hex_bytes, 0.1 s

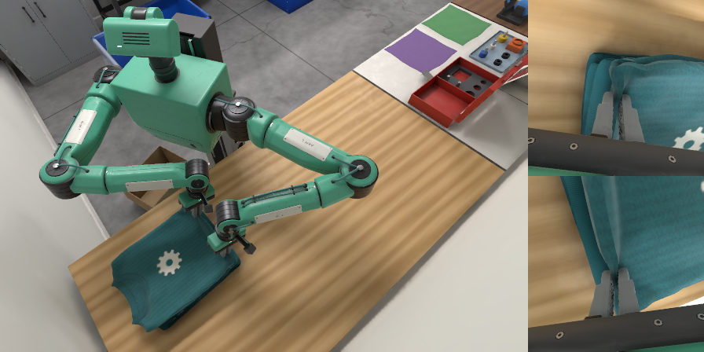R -303 991 452, -23 96 -18, -74 -29 -60, 7. L -193 991 310, -20 96 -17, -76 -27 -60, 8. Base. Camera 1900, -6 86 51, 100 7 0

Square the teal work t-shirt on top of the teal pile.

7F77E47F77B28087F4F618047F07F67C8811809EC3800800800
